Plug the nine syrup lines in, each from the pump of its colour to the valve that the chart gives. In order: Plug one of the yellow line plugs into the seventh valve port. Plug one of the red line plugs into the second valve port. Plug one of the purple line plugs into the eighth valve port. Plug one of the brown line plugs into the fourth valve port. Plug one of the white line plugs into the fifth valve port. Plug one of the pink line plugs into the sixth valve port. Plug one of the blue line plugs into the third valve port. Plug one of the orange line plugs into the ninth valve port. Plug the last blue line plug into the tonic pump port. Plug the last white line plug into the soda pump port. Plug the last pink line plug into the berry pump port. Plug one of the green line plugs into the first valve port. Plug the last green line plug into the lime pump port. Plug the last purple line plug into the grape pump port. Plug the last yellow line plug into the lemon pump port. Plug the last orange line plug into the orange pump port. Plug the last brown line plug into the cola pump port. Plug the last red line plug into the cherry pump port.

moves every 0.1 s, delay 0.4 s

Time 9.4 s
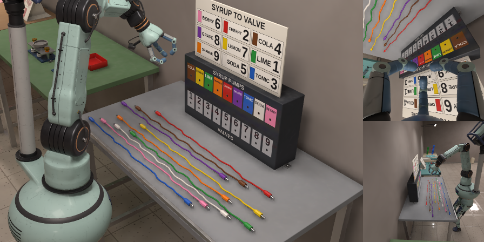C532 R490689673562578505550455574029t500477633i520511632m480511632e424615590

R512542518523509502500
R507544513522509506500
R504546507520510509500
R502547502519511511500
R499549498518511513500
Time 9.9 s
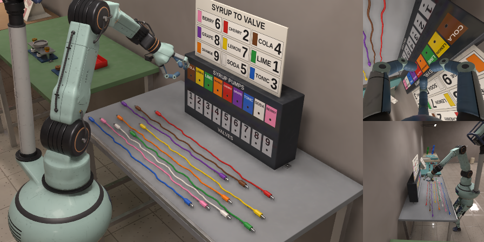C532 R501709684568570521561430537029t500477633i520511632m480511632e431621601

R493548502516506516500
R485541515513494517500
R476531525509481516500
R469522526505473515500
R465515521502471513500
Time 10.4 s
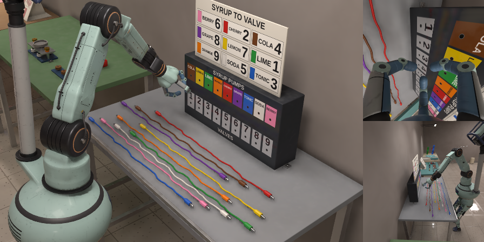C532 R500735686556575534580440501029t500477633i520511632m480511632e438627608

R464509515500470510500
R465505509499470508500
R467502505498470506500
R471499502499471504500
R474499499499474504500
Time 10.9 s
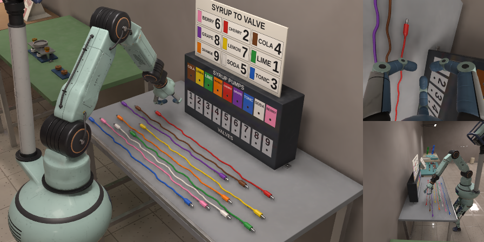C532 R482748697515582555585461535029t500477633i520511632m480511632e444632611

R478498496499477504500
R482498494499481503500
R486498494499485502500
R489499495499488502500
R493500496499491501500
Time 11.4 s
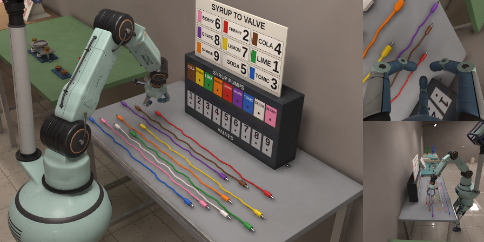C532 R465748697480584551561470573029t500477633i520511632m480511632e446634612

R497500498499495501500
R499499499
hold
R500500500
hold
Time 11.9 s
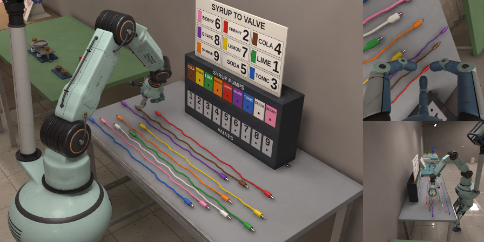C532 R460748694468584544546473584029t500477633i520511632m480511632e447635613

R501500499
R508500489501507500500
R515501476501515501500
R519501469502518501500
R520501468502519500500
R520502469501519500500
R520502470501518501500
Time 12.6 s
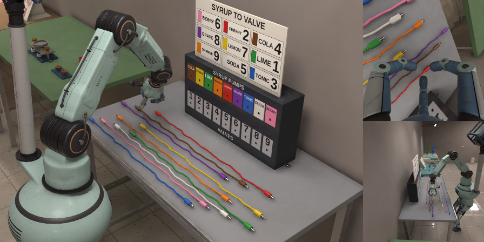C532 R462748691471583547552472581029t500477633i520511632m480511632e447632609

R519501470501518501500
R519501470501519500500
R519502470501518500500
R519502470501518500500
R519501470501519500500
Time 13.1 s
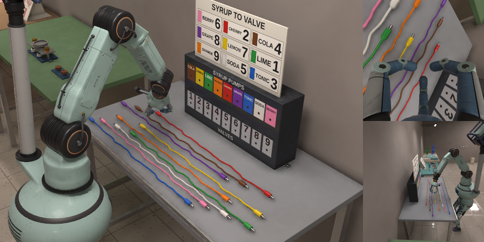C532 R473748674488581557577471557029t500477633i520511632m480511632e447626599

R519501470501519499500
R519501470501519499500
R519502471501518500500
R519501472501518500500
R519501472501519499500
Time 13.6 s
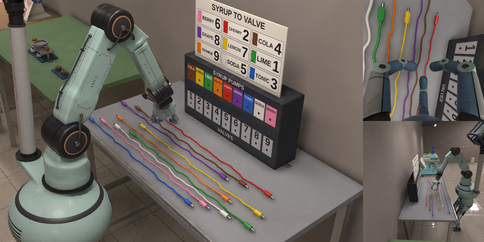C532 R484749658509580560592470525029t500477633i520511632m480511632e447623592

R519501471500519499500
R519501471500519499500
R519501471500519500500
R520501471500519500500
R520501471500519499500
